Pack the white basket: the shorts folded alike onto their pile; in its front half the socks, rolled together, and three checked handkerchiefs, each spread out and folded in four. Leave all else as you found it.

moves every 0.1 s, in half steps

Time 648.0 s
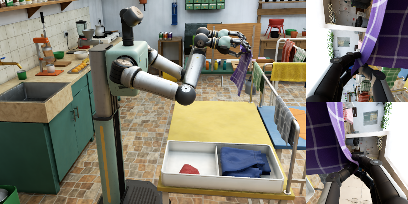C522 R615577622597517483517402497000t500492646i523496645m500509649r477496644e533619576 L625576678597518483483598503000t500503645i523501645m500488649r477501645e550643729

hold
hold
hold
hold
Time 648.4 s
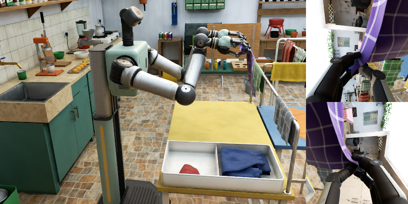C522 R615577622597517483517401497000t500492646i523496645m500509649r477496644e533619576 L625576677597517483483598503000t500503645i523501645m500488649r477501645e550643729

hold
hold
hold
hold
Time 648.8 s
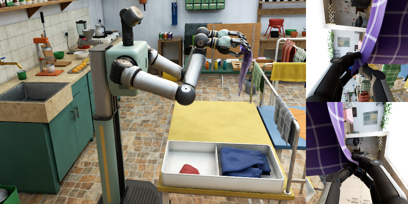C522 R615577622597517483517401497000t500492646i523496645m500509649r477496644e533619576 L625576677597517483483598503000t500503645i523501645m500488649r477501645e550643729

hold
hold
hold
hold
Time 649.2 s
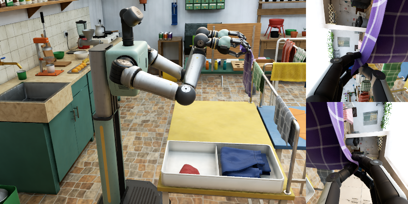C522 R615577622597517483517401497000t500492646i523496645m500509649r477496644e533619576 L625576677597517483483598503000t500503645i523501645m500488649r477501645e550644729

hold
hold
hold
hold
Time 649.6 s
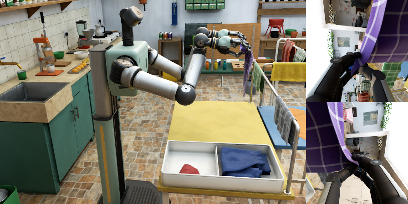C522 R615577622597517483517401497000t500492646i523496645m500509649r477496644e533619576 L625576677597517483483598503000t500503645i523501645m500488649r477501645e550644729

hold
hold
hold
hold
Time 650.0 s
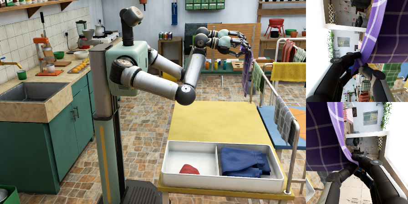C522 R615577622597517483517401497000t500492646i523496645m500509649r477496644e533619576 L625576677597517483483598503000t500503645i523501645m500488649r477501645e550644729

hold
hold
hold
hold
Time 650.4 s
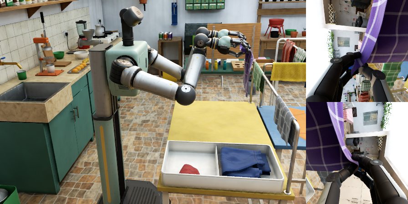C522 R615577622597517483517401497000t500492646i523496645m500509649r477496644e533619576 L625576677597517483483598503000t500503645i523501645m500488649r477501645e550643729

hold
hold
hold
hold
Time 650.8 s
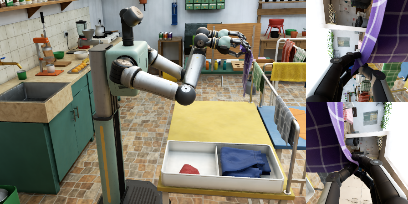C522 R615577622597517483517401497000t500492646i523496645m500509649r477496644e533619576 L625576677597517483483598503000t500503645i523501645m500488649r477501645e550643729

hold
hold
hold
hold
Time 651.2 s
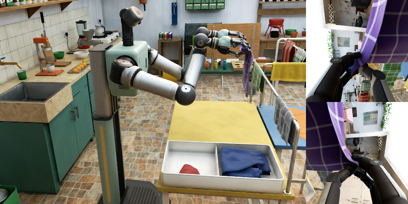C522 R615577622597517483517401497000t500492646i523496645m500509649r477496644e533619576 L625576677597517483483598503000t500503645i523501645m500488649r477501645e550643729

hold
hold
hold
hold
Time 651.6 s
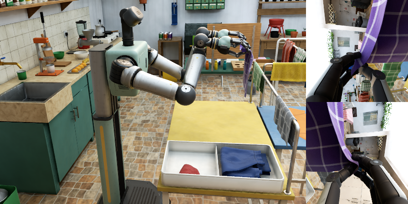C522 R615577622597517483517401497000t500492646i523496645m500509649r477496644e533619576 L625576677597517483483598503000t500503645i523501645m500488649r477501645e550644729

hold
hold
hold
hold
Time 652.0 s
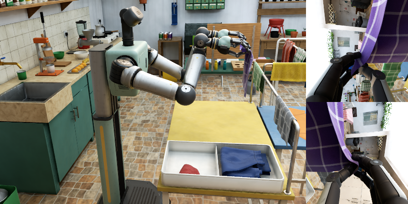C522 R615577622597517483517401497000t500492646i523496645m500509649r477496644e533619576 L625576677597517483483598503000t500503645i523501645m500488649r477501645e550643729

hold
R498528501500500503500 L500528500501500504500
R502556499501500507500 L503558500502500509500
R503568497502500509500 L503570500502500509500
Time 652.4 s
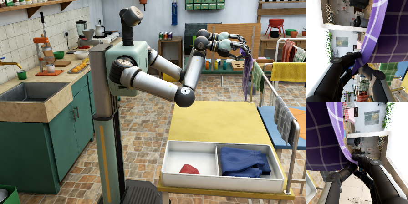C522 R615581622597519483519402497000t500492646i523496645m500509649r477496644e531623576 L626581677597520483480598503000t500503645i523501645m500488649r477501645e547647730

R503564497502500509500 L503566500501500507500
R502564499502500509500 L504564502502500509500
R500560500501500507500 L501562502502500509500
R500562500501500507500 L500562500502500509500
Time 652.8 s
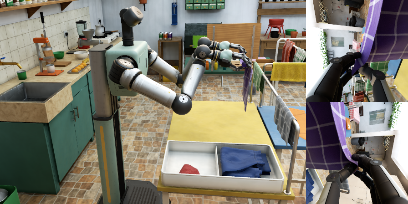C522 R617598621595526484526403496000t500492646i523496645m500509649r477496644e528632577 L627598678595527483473596504000t500503645i523501645m500488649r477501645e542654734

R500562500502500509500 L499562498502500509500
R497560500502500509500 L500562500501500507500
R496558501501500507500 L498558501502500506500
R496560501501500507500 L496560501502500506500
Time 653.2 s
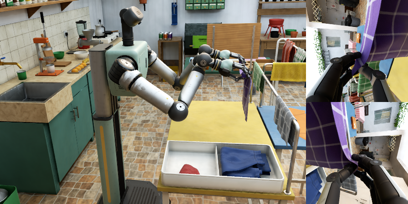C522 R617612621593532484532405495000t500492646i523496645m500509649r477496644e524642580 L627612678593533484468595506000t500503645i523501645m500488649r477501645e537659737

R496558501501500507500 L497558500501500507500
R496558501501500507500e476552534 L497558500502500509500
R497556500501500507500 L497554500501500507500
R497552500502502506500 L497554500501500507500
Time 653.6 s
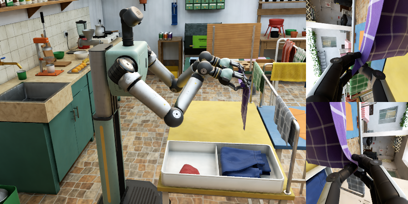C522 R617625621591538485537407494000t500492646i523496645m500509649r477496644e518653585 L627625678591538484463593506000t500503645i523501645m500488650r477501645e532663739

R496548501502502506500 L497550500502500506500
R494546502499500506500 L494546499502500506500
R490544503499500506500 L491544502
R481538502501500504500 L484538503501500504500
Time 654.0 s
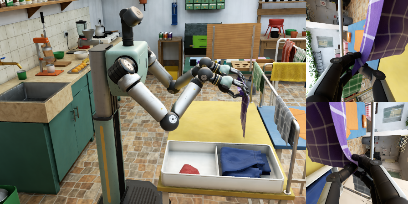C522 R617635621590541484541409494000t500492646i523496645m500509649r477496644e513659587 L627635678589542484459591507000t500503645i523501645m500488650r477501645e528666742

R477534503501500504500 L477536503501500504500
R471536505501500504500 L470534504501500504500
R468532505501500504500 L468532505501500504500
R468532505501500504500 L468534505499500506500
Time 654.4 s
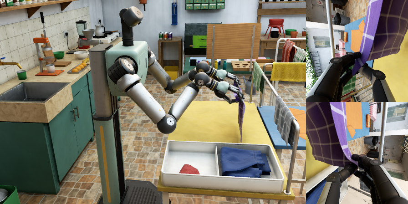C522 R611645622588545485544411493000t500492646i523496645m500509649r477496644e510660584 L621644679588545485456589508000t500503645i523501645m500488650r477501645e523668747

R468530505501500504500 L470534504499500506500
R468532505502500506500e491490466 L470532504501500504500
R471530505501500504500e493484462 L471530505501500504500
R468530505501500504500e494482464 L470532504502500506500
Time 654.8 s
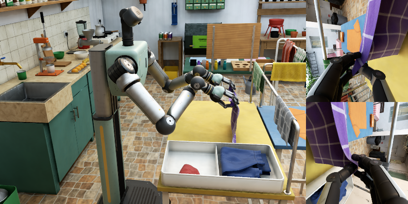C522 R605652623586548485547412492000t500492646i523496645m500509649r477496644e509657576 L615652680586548485452588508000t500503645i523501645m500488650r477501645e519668753

R467528506501500504500e497482467 L470530504
R467528506501500504500e498480466 L468530505501500504500
R467528506502500506500e498480468 L467530506501500504500
R465528508501500507500e499478470 L465530505501500504500
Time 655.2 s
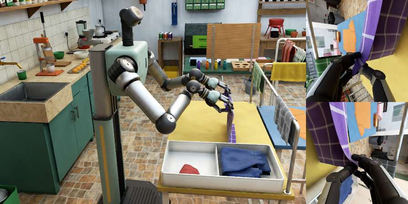C522 R599659624585551485550414491000t500492646i523496645m500509649r477496644e509651567 L608659681584552485449586509000t500503645i523501645m500488650r477501645e517667760

R465528508e497478474 L468528505501500504500
R465528508501500504500e497480477 L465528505502500506500
R465526508501500504500e501482482 L465528505502500506500
R462528507501500504500e507480487 L465528505501500504500
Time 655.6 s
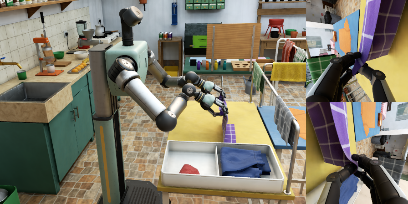C522 R593665625583554485553416491000t500492646i523496645m500509649r477496644e510644560 L602665682583554485447584510000t500503645i523501645m500488650r477501645e516663767

R462528507502500506500 L465528505501500504500
R463528509502500506500 L465528505501500504500
R465528508501500504500 L464528503499500506500
R464528506501500504500 L464528506501500504500
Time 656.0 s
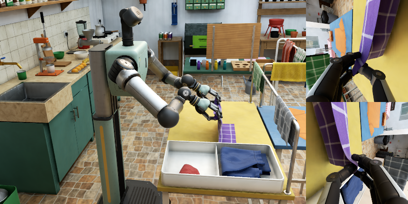C522 R585672626581557486556418490000t500492646i523496645m500509649r477496644e512638558 L595672683581557486444582510000t500503645i523501645m500488650r477501645e518658773

R464526506501500504500 L464528506501500504500
R462528507499500506500 L465528505501500504500
R463528509499500506500 L463532502501500504500
R463530509501500504500 L463530504501500504500
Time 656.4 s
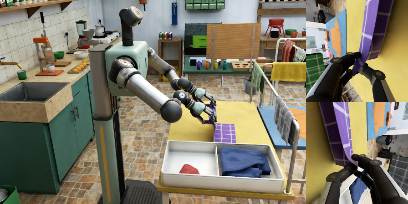C522 R577680628579560486559420490000t500492646i523496645m500509649r477496644e516631557 L587679685579560486441580511000t500503645i523501645m500488650r477501645e524647779

R462532507501500504500 L460532504501500504500
R461530506501500504500 L457534504501500504500
R461530506501500504500 L460532504501500504500
R461530506501500504500 L457534504502500506500
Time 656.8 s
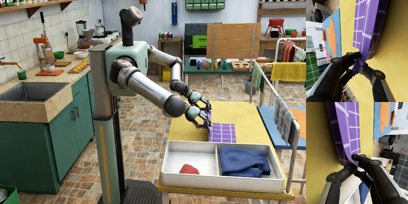C522 R570686629577562486561422490000t500492646i523496645m500509649r477496644e520626559 L581686686577562486439578511000t500503645i523501645m500488650r477501645e535632779

R462530507501500504500 L455532505502500506500
R462530507501500504500e503502507 L458532505501500504500
R462530507501500504500e496508501 L458532505501500504500
R464526503501500504500e496508501 L461530506502500506500
